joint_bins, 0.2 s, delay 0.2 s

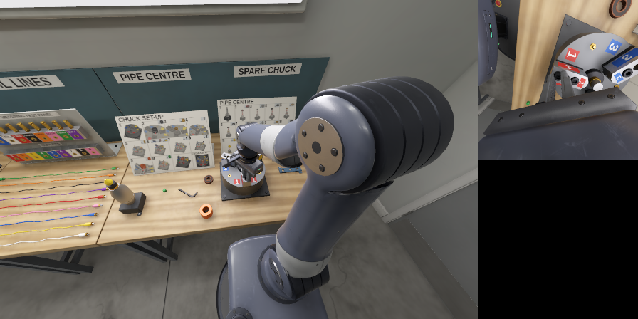R joints -15 16 109 0 56 -113, 377 83 153, 0 0 -100, 78 62 0, 14. Torso joints 538. Base. Head -5 50. Camera 17 147 699, 64 -6 -77, -9 -100 0

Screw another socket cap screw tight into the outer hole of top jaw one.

129 129 127 129 129 215 0 128 128 128 128 128 128
